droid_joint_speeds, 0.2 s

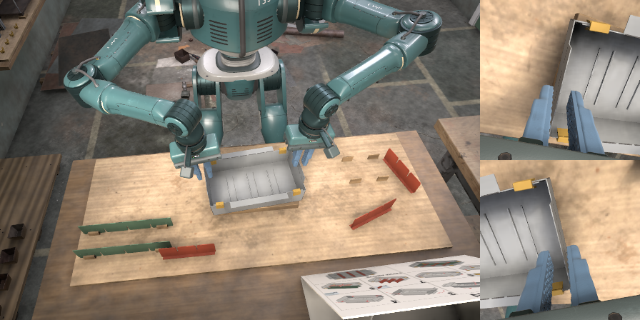R joints 80 36 -77 95 -94 93 -127, 480 -131 132, -1 10 -99, 10 -99 -10, 16. L joints 99 37 -104 102 -82 74 -112, 457 123 121, 1 -11 -99, 9 -99 11, 16. Torso joints 366. Base. Camera 979 -67 833, -60 3 -80, 9 100 -2

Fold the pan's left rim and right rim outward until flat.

[-0.13, -0.01, -0.10, 0.02, -0.18, -0.15, 0.02, 0.85, -0.05, -0.03, -0.13, 0.00, -0.07, -0.15, 0.02, 0.85, 0.004, 0.000, 0.000, 0.00]
